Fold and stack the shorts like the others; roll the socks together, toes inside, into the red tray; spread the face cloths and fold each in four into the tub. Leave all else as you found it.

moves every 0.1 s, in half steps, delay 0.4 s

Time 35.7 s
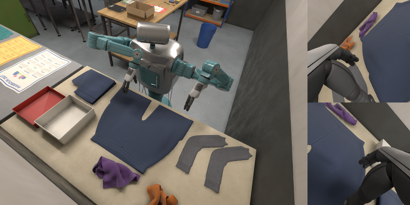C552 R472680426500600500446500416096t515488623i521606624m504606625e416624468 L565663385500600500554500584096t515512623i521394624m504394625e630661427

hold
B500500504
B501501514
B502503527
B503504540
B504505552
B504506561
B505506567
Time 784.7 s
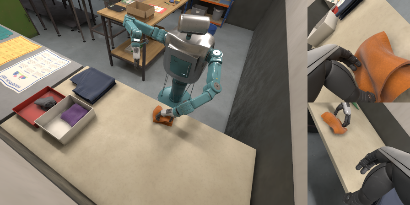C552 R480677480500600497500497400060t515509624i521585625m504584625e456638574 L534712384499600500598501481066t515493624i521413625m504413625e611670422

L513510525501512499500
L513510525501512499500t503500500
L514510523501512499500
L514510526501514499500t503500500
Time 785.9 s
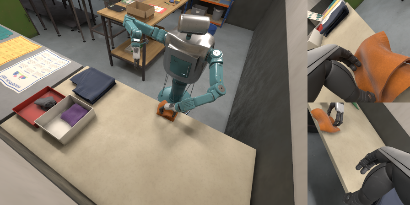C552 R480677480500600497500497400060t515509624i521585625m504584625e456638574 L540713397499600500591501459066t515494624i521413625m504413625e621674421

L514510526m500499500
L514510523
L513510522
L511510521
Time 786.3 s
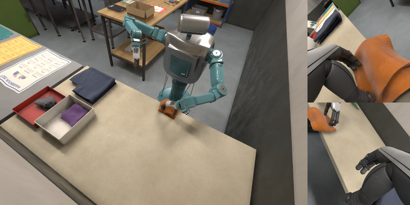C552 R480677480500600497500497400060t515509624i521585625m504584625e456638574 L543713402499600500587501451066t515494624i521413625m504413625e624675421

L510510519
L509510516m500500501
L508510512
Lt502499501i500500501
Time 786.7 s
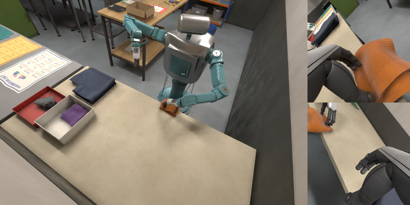C552 R480677480500600497500497400060t515509624i521585625m504584625e456638574 L545713407499600500587501450066t515494624i521413625m504413625e628676421

hold
L503510503
Li500499500
Lt501496500i500501500m500502500
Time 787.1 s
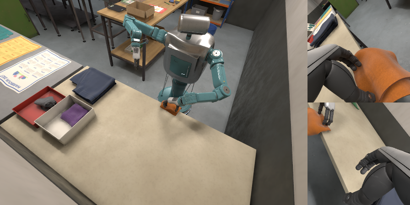C552 R480677480500600497500497400060t515509624i521585625m504584625e456638574 L547713410499600500587501450066t515494624i521413625m504413625e631677421

Lt500488499i500506499m500505499
Lt501481498i500511499m500507499
Lt501482498i500511499m500507499
Lt501488499i500509500m500508500
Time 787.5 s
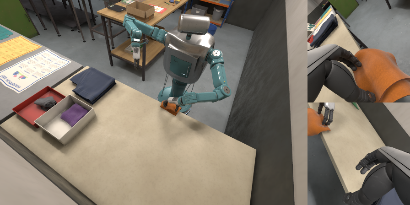C552 R480677480500600497500497400060t515509624i521585625m504584625e456638574 L547713410499600500587501450066t515494625i521413626m504412626e631677421

Lt500494499i500507499m500507500
Lt500498500i500505500m500506500
Lt500499500m500505500
Lt500500501
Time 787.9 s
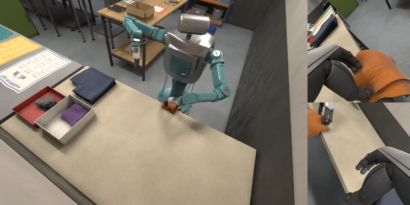C552 R480677480500600497500497400060t515509624i521585625m504584625e456638574 L547713410499600501586501450047t516481624i521420625m504418625e631677421

hold
hold
Lt499500500
hold
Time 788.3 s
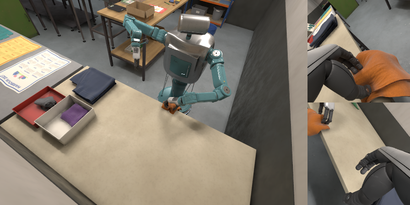C552 R480677480500600497500497400060t515509624i521585625m504584625e456638574 L547713410499600501586501450040t516478624i521424625m504424625e631677421

Lt500501500
hold
hold
hold
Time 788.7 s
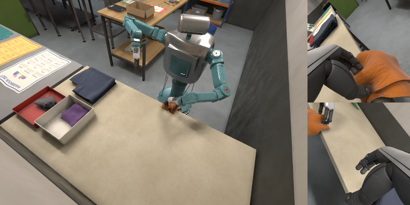C552 R480677480500600497500497400060t515509624i521585625m504584625e456638574 L547713410499600501586501450039t515479624i521424625m504425625e631677421

Li500501500
Lt500501500
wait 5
L503510497t500502500i500499500m500500501
L500510497t500508501i500494501m500494501
L497510497t500506500i500496500m500495500
L496510499t500512500i500491500m500489500
L494510498t499505500i500497499m500496500
L494510498t499511500i500492500m500491501
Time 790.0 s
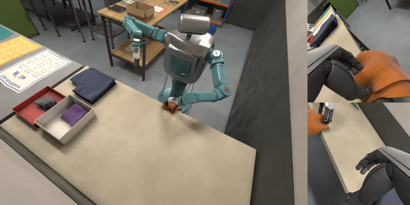C552 R480677480500600497500497400060t515509624i521585625m504584625e456638574 L547713410499600501586501450040t516480624i521424625m504425625e631677421

L494508498t499506500i500496500m500496501
L493508499t499512500i500490500m500489500
L493510499t499507500i500495500m500494500
L493510499t498512499i499489499m500489499
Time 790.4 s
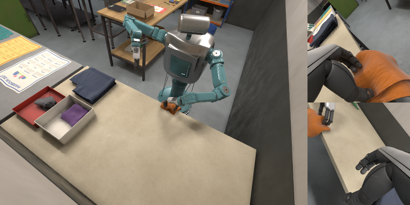C552 R480677480500600497500497400060t515509624i521585625m504584625e456638574 L546713410499600501586501450055t516487624i521418625m504418625e630677421

L493508499t498508499i499493499m500493500
L493508499t498514499i499487499m500487500
L493510499t498510499i500491499m500491500
L493508499t498514497i500487498m500486499
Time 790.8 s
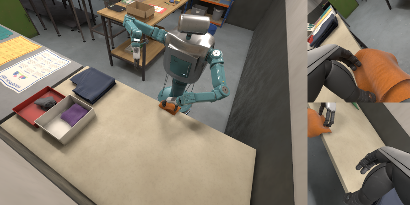C552 R480677480500600497500497400060t515509624i521585625m504584625e456638574 L544713410499600501586501450069t516496625i521411625m504410625e628677421

L494508498t499515495i501486496m499483498
L494508498t500514495m499483498
L493506499i501494497m499488498
Lt501498501i500501500m499495499
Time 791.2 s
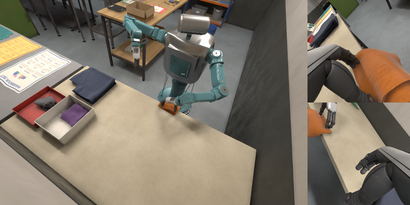C552 R480677480500600497500497400060t515509624i521585625m504584625e456638574 L543713410499600501586501450088t515505624i520401625m504403625e627677421

Lt501493503i500506502m499499500
Lt501492504i500509504m500502502
Li500511504m500503502
Li500512504m500505502
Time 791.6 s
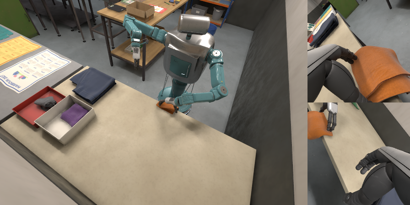C552 R480677480500600497500497400060t515509624i521585625m504584625e456638574 L542713410499600501586501450096t514520619i521387621m504386623e626677421

L501504499i500513503m500505501
Li500512503m500505501
Li500511503m500504501
Li499510502m500503500
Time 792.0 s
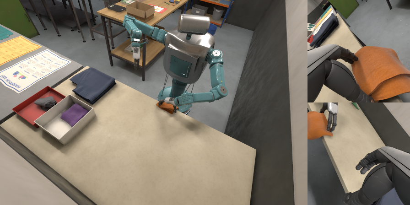C552 R480677480500600497500497400060t515509624i521585625m504584625e456638574 L541713410499600501586502450096t515513623i521393623m504387624e625677421

Li499509502m500503500
hold
hold
hold
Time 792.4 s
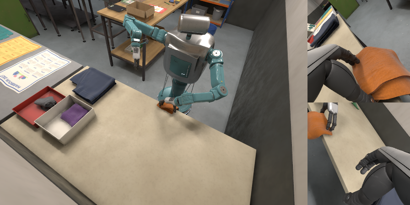C552 R480677480500600497500497400060t515509624i521585625m504584625e456638574 L541713410498600501586502450096t516512623i521401626m504393626e625677421

Lm500499500
Li500505501
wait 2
Li500504501m500498500
Li500504500
Li500503500
Li500502500
hold
Lm499498499
Li500504501
